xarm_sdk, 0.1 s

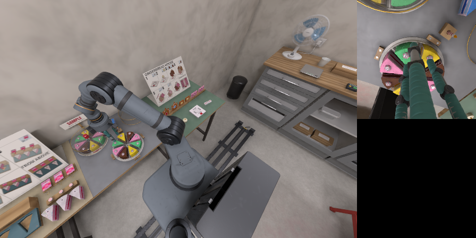R 570 162 93, 0 1 -100, 96 -27 0, 44. Base. Camera -9 117 798, 43 -42 -80, -70 -72 0
arm.set_servo_cartesian([569.9, 161.8, 92.7, 179.9, -0.5, 74.2])
arm.set_gripper_position(295)
base.move(0.0, 0.0, 0.0)

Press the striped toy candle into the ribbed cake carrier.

arm.set_servo_cartesian([618.9, 126.4, 99.5, 180.2, -0.3, 74.2])
arm.set_gripper_position(292)
base.move(-0.1, 0.0, 0.0)
